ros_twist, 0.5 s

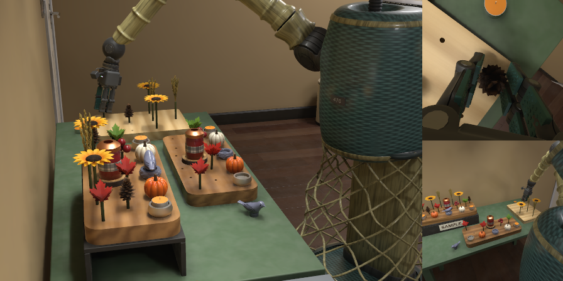R 641 -788 78, 25 -3 -97, -8 -100 1, 34. Camera 1636 1154 746, -58 -73 -35, -79 62 0

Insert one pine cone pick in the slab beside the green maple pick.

twist: {linear: {x: 0.007, y: 0.014, z: 0.078}, angular: {x: 0.01, y: 0.00, z: -0.03}}
gripper: {position: 0.025}
